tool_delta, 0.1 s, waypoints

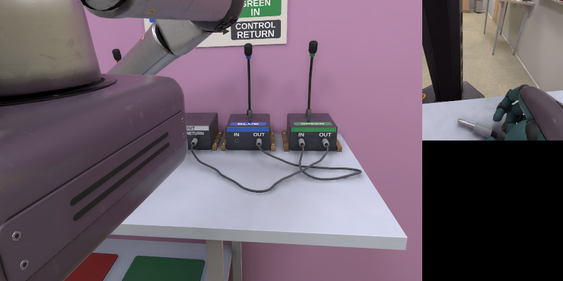R -223 308 613, 34 90 -28, -64 0 -77, 13, tips 17 28 106, 17 67 107, 6 44 74, -10 40 66, -21 39 59. Base. Camera 328, -2 32 95, 100 5 0

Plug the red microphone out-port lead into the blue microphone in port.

R498503520501500499499t500501500i500500500m500500499r500500499l499500500
